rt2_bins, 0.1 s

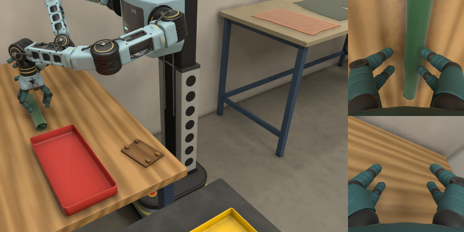R 583 -145 110, 90 -19 -39, -1 -91 42, 80, tips 19 -48 131, 19 48 131, -19 48 131, -19 -48 131. L 562 36 38, 0 0 -100, 100 -1 0, 44, tips 19 31 131, 19 -29 131, -19 -29 131, -19 30 131. Base. Camera 706 1212 685, -46 -70 -55, -84 55 0

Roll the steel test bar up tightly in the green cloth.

0 128 128 128 128 128 128 71 128 128 128 128 128 128 128 128 128 128 128 128 124 128 129 128 128 128 146 128 128 128 128 128 128 128 128 128 128 128 128 128 128 128
